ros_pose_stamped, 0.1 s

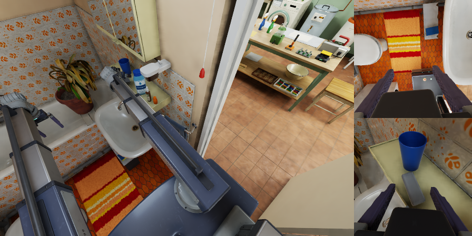R 830 -323 1249, 59 -48 -64, -63 -77 0, 73. L 794 171 1163, 0 0 -100, 0 -100 0, 80. Camera 16 -50 1855, 44 -40 -80, -68 -74 0
right_pose: {position: {x: 0.8301, y: -0.3232, z: 1.2488}, orientation: {x: 0.853, y: -0.305, z: 0.399, w: 0.141}}
right_gripper: {position: 0.0730}
left_pose: {position: {x: 0.7940, y: 0.1707, z: 1.1635}, orientation: {x: -1.000, y: 0.000, z: 0.001, w: 0.000}}
left_gripper: {position: 0.0800}

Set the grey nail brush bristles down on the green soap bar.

right_pose: {position: {x: 0.8380, y: -0.3309, z: 1.2418}, orientation: {x: 0.859, y: -0.311, z: 0.383, w: 0.137}}
left_pose: {position: {x: 0.7941, y: 0.1707, z: 1.1633}, orientation: {x: -1.000, y: 0.000, z: 0.000, w: 0.000}}
